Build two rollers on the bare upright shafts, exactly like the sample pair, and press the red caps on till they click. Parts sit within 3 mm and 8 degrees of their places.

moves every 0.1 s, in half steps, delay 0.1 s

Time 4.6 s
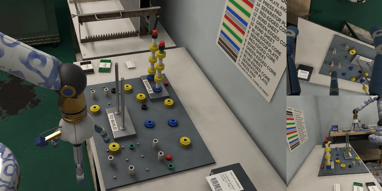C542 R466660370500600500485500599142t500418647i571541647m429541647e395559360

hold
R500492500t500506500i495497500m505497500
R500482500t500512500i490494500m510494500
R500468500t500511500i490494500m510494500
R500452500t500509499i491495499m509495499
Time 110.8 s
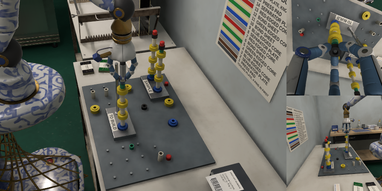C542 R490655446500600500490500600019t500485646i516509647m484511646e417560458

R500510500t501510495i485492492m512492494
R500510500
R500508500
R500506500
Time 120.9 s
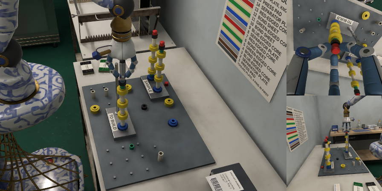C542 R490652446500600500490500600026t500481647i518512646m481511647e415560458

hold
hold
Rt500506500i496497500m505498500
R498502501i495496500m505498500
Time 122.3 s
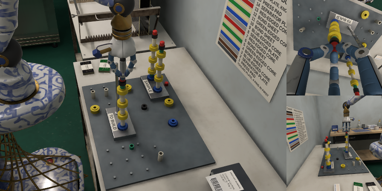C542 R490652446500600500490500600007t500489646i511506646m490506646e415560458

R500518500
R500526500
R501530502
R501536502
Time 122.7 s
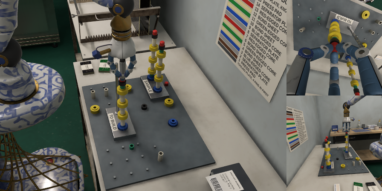C542 R490652446501600500490500600008t500489646i511507646m489506645e416560458

hold
hold
R502516504t500504498i494496498m505496498
R502498504t500501500i498499500m502499500
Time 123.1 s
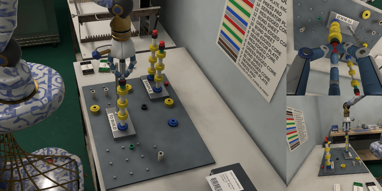C542 R490652446501600500490500600008t500490646i511507645m489507645e415560458

R501498502t500499500i501500500m500501500
Ri501501500m498501500
R501504502t500499500i502502500m498502500
R501508502t500498500i502502500m497502500
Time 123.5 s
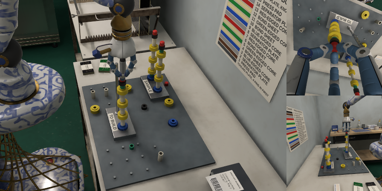C542 R490652446500600500490500600010t500488646i512507646m488507645e415560458

R501514502t500492500i506504500m494504500
R501518502t500490501i508505501m493503501
R501516502t500489501i508505501m494503501
R500506500t500494501i503501501m498501501
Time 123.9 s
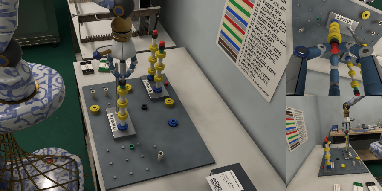C542 R490654446500600500490500600025t500480646i518511646m483510646e416560458

Rt500499500i499499500
Rt500502500
Ri498499500m502499500
R500502500t500505500i496498500m504498500
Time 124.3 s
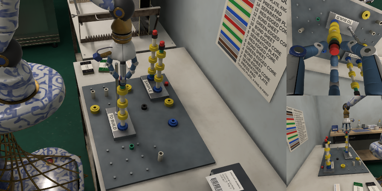C542 R490655446500600500490500600027t500478646i519511646m482511646e416560458

Ri496498500m504498500
Rt500504500i496498500m504497500
Rt500505500i496497500m504497500
Ri496497500m504497500
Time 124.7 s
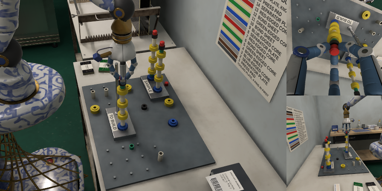C542 R490655446500600500490500600017t500483647i515509647m486508647e416560458

Rt500501500i499499500m501500500
Rt500504498i494497497m506497497
Rt500508496i489494494m511494494
Rt500511494i486492491m514492491
Rt500510495m513492492
R502496499
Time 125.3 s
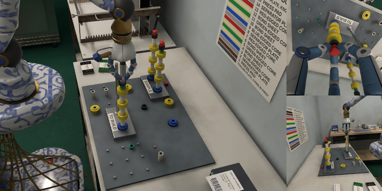C542 R490655446500600500490500600014t500485646i513508646m488507646e417560458

Rt500508496i489494494m510494494
Rt500507497i491494495m509495495
R500496500t500508496i489493494m510494494
Rt500509496i487492493m512493493
hold
Rt500507497i490494495m509494495
Rt500502499i497498499m503498499
R500498500t500499500i501500500m499500500
R500500500t500499500i501501500m499501500
Rt500498499i501501499m499501499
R500494500t500498499i502501499m498501499
R500484500t500495500i505503500m494503500
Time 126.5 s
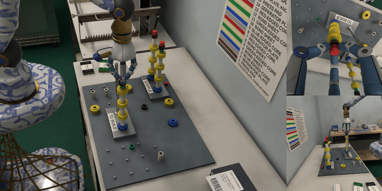C542 R490654446500600500490500600020t500482646i516509646m486509646e416560458

R503470501500502500500t500489500i509505500m489506500
R510458504500508500500t500485501i513507501m486508501
R534446514500518500500t500483500i515509500m484509500
R561442522500528500500t500488500m488507500
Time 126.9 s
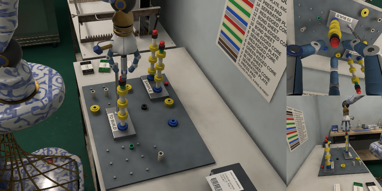C542 R494645448500600500497500600050t500466647i529517647m472516647e416560458

R578462525500534500500i507504500
R583490528500536500500
R578516525500538500500
R568534521502538499500e566538522
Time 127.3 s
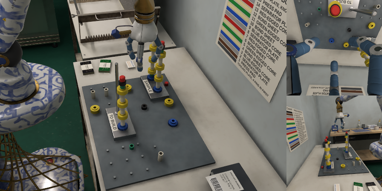C542 R511642453499600499524501597065t500459646i535520647m465520646e431567461

R559546516501538497500
R551552513499538498500
R543556510499538498500
R536558509501536497500
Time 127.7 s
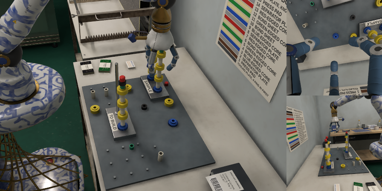C542 R522653456499600500551501586065t500459646i535520647m464521646e443575465

R531554506501532497500
R525546502499528498500
R516532502500520500500
R508520503500512500500
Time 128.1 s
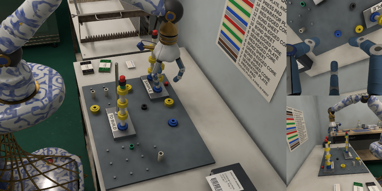C542 R528663457500600500568500574065t500459646i535520647m464521646e450581467

R504508500
R502500499501502497500
hold
R500500500500500500500
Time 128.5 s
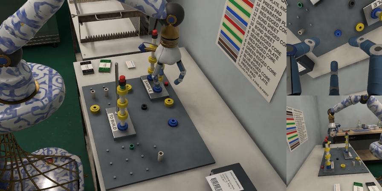C542 R528664457500600500570500572065t500459646i535520647m464521646e450581467

R500500500
hold
hold
hold
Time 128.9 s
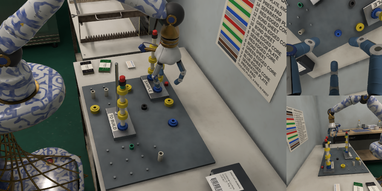C542 R528664457500600500570500572065t500459646i535520647m464521646e450581467

R503504501500502500500
R512526502498510501500
R527562502496526500500e534536499
R542602502496544500500e551560491
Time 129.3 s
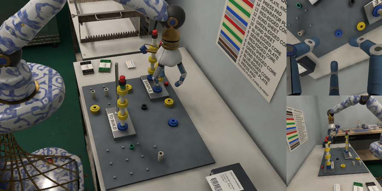C542 R531671458500600498576501565065t500459646i535520647m464521646e454585467

R546632502497556499500e562580487
R544650505501562497500e562590482
R535648505503562497500e554592479
R524628505503556497500e539580479
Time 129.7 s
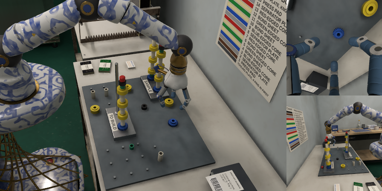C542 R540701458498600498597502526065t500459646i535520647m464521646e467605464

R513592505503540497500e523556484
R505548502503522497500
hold
hold
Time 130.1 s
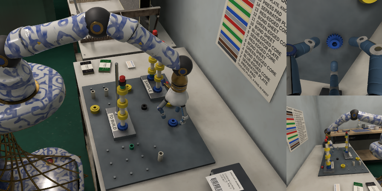C542 R542713459500600500600500506065t500459646i535520647m464521646e470613462

hold
hold
R500506500t500504500i496497500m504498500
R500514500
R500522500t500504500i495497500m504498500
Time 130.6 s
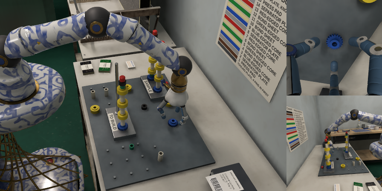C542 R542714459500600500600500507062t500461646i534519647m466520646e471614462

R500526500t500504500i495498500m504497500
R500528500t500504500i495498500m504497500
R500526500t500504500i495498500m504498500
R498518501t500504500i496497500m504498500
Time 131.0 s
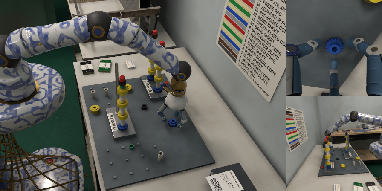C542 R542720459500600500600500507050t500466646i528516647m471517646e472617462

R498512501t500504500i496497500m504498500
R500506500t500504500i496497500m504498500
Rt500504500i496497500m504498500
Rt500504500i496497500m504498500
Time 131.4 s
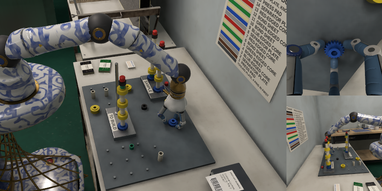C542 R542722459500600500600500507041t500471646i524514647m475514646e472618461

Rt500504500i495497500m504498500
Rt500499500m499500500
Rt500502499i495497498m504497498
Rt500507498i490495496m509494496
Rt500512496i485492494m514492494
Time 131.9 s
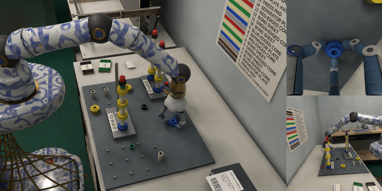C542 R542722460500600501600500507037t500473646i523513646m477513646e472618461

Ri486492494m514492494
hold
R499498498
R499474498500504500500
R496440500500508500500
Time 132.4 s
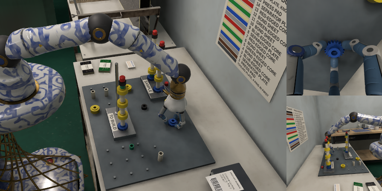C542 R542720459500600500600500505035t500474646i522513646m478513646e472616461

R486412502500518500500
R477398503500528500500
R470396502498534501500
R467400503499536503500
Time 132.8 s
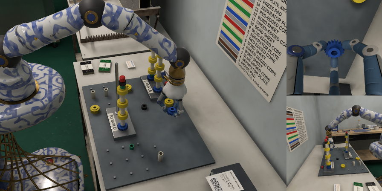C542 R538699460501600500599499487035t500474646i522513646m478513646e465600463

R467408505501538502500
R467414505501538502500
R469418504500538500500
R469420504500538500500
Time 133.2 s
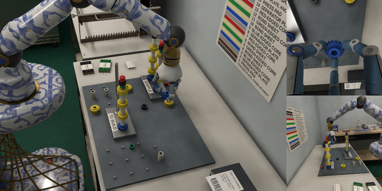C542 R531680461501600500591499460035t500474646i522513646m478513646e455587466

R469424504501538502500
R472426505501538502500
R472428505499538503500
R472428505499538503500
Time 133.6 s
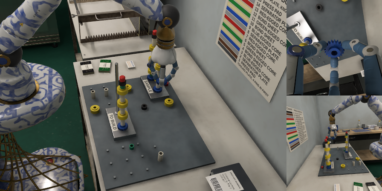C542 R524664462500600500576500435035t500474646i522513646m478513646e446578468

R471428504500538500500
R469428504500536500500
R466430506501536502500
R465430504501538502500
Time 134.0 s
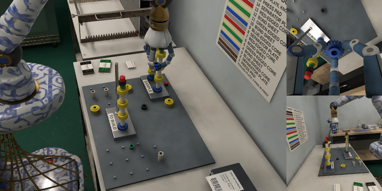C542 R517648463500600500555500416035t500474646i522513646m478513646e437571469

R461430506500538500500
R455432506500536500500
R445436508501536502500
R431444507501538502500
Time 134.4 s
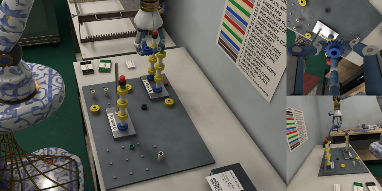C542 R507633464501600500529500404035t500474646i522513646m478513646e426565468

R417464509501538502500
R406486509499536503500
R413516509499530503500
R425540508500524500500
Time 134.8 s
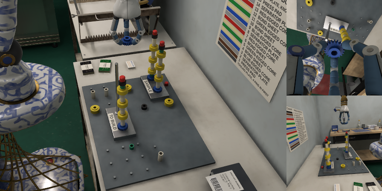C542 R488630466500600500503500400035t500474646i522513646m478513646e408558462

R452550505500518500500
R477546503501510502500
R494528501
R500510500
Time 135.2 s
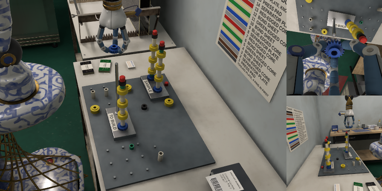C542 R482639467500600500494500400035t500474646i522513646m478513646e403557460

R500500500500500500500
hold
R500502500
R504518500
R508534503
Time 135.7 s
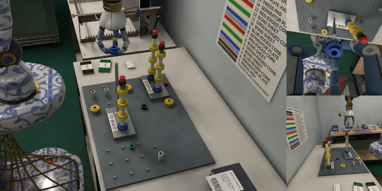C542 R482640467500600500494500400035t500474646i522513646m478513646e404557461

R509542505
R506540504
R503530501
R500518500i488491495m512492495
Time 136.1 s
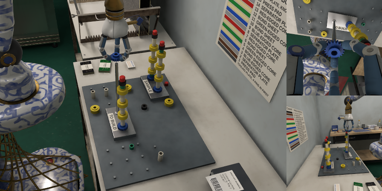C542 R483649468500600500494500400035t500474646i522513646m478513646e408558463

R500508500
hold
hold
hold
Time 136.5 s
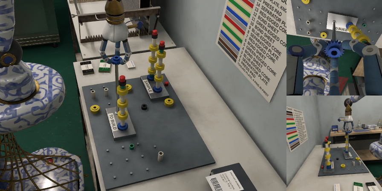C542 R483651468500600500494500400035t500474646i523512646m478513646e408558463

R500502500
R500506500
R500510500
R500510500
R500510500
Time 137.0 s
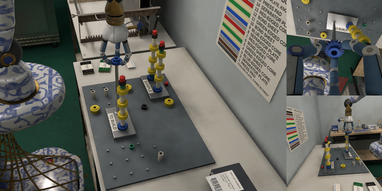C542 R483652468500600500494500400035t500474646i523512646m478513646e409558463

R500510500t500511496i487493495
R500510500
R500512500
R499512498
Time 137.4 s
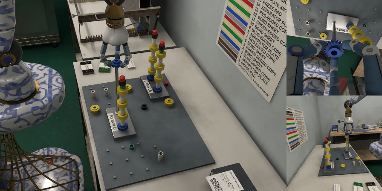C542 R483655468500600500494500400035t500474646i522513646m478513646e410559464

R499510498
R500508500
hold
hold
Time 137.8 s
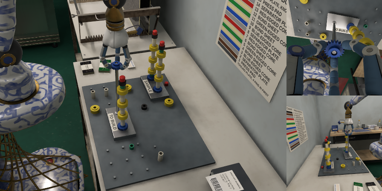C542 R483657468500600500494500400035t500474646i522513646m478513646e410559464

hold
Rt500495499i492495497m508495497
Rt500496499
Rt500496498
Rt500495499m508497497
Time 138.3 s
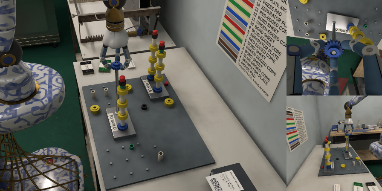C542 R483657467500600500494500400037t500470645i522511646m478511646e410559464

Rt500492500i492497497
Rt500494501
hold
hold
